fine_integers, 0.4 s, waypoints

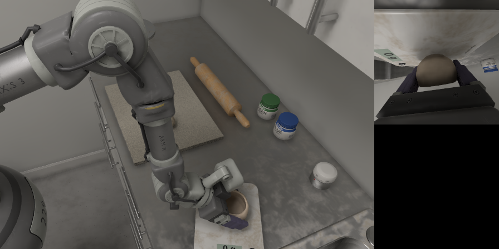R 598 -147 57, 72 -19 -66, 26 97 0, 80. Camera 297 -442 756, 31 62 -72, 92 -40 5
59774,-14651,5676,2978,22779,-1352,8041

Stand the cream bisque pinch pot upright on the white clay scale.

59302,-14659,4287,2911,22779,-1321,7438
